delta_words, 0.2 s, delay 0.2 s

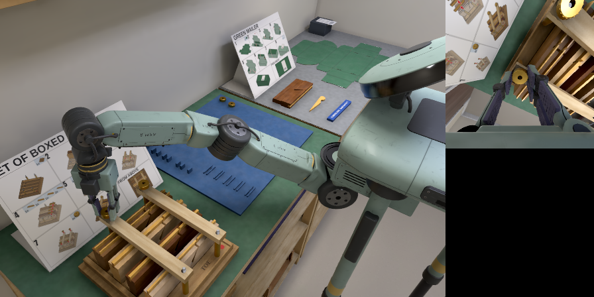R -268 662 552, 0 100 0, 100 0 -7, 28. Base. Camera 831, 2 64 77, 100 -3 0

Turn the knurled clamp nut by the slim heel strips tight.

R away 1 cw 39 close 6
